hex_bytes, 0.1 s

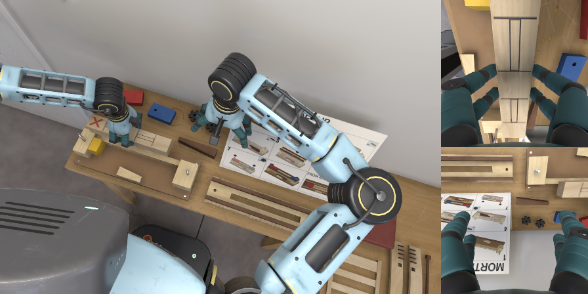R 57 654 301, 0 100 0, -95 0 30, 112, tips 19 -66 131, 19 66 131, -19 66 131, -19 -66 131. L -212 831 361, 0 100 1, 30 -1 95, 38, tips 19 27 130, 19 -27 131, -19 -27 131, -19 27 131. Base. Camera 1757, 8 93 36, 100 -8 0

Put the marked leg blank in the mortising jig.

8008008008008008000008008008008008008008008008008008008007A577982F800800800C9F800800800800800800800800800800800800800800800
